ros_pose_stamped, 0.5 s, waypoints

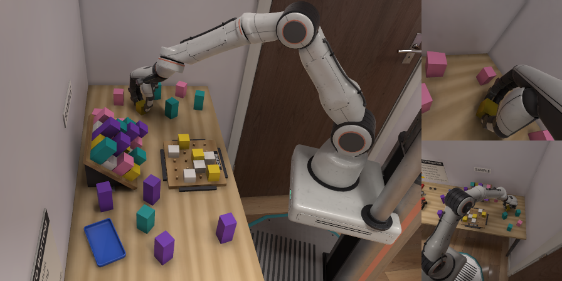R 771 -165 36, 2 -2 -100, 80 -61 3, 30, tips 21 40 176, 34 90 178, 9 91 178, -14 57 89, -30 57 81. Base. Camera 381 932 892, 8 -75 -66, -97 -20 12
pose: {position: {x: 0.7709, y: -0.1648, z: 0.0364}, orientation: {x: 0.896, y: 0.444, z: 0.003, w: 0.014}}
gripper: {position: 0.0298}
thumb: {thumb_x: 0.0213, thumb_y: 0.0399, thumb_z: 0.1763}
index: {index_x: 0.0337, index_y: 0.0904, index_z: 0.1783}
middle: {middle_x: 0.0087, middle_y: 0.0915, middle_z: 0.1776}
ring: {ring_x: -0.0139, ring_y: 0.0572, ring_z: 0.0889}
little: {little_x: -0.0300, little_y: 0.0566, little_z: 0.0805}
base: {forward: 0.0000, left: 0.0000, turn_left: 0.000}

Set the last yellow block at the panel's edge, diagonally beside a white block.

pose: {position: {x: 0.7546, y: -0.1436, z: 0.0746}, orientation: {x: 0.894, y: 0.448, z: 0.003, w: 0.014}}
gripper: {position: 0.0150}
thumb: {thumb_x: 0.0244, thumb_y: 0.0726, thumb_z: 0.1655}
index: {index_x: 0.0314, index_y: 0.0718, index_z: 0.1725}
middle: {middle_x: 0.0077, middle_y: 0.0756, middle_z: 0.1718}
ring: {ring_x: -0.0143, ring_y: 0.0586, ring_z: 0.0815}
little: {little_x: -0.0300, little_y: 0.0586, little_z: 0.0744}
base: {forward: -0.0003, left: -0.0003, turn_left: 0.000}
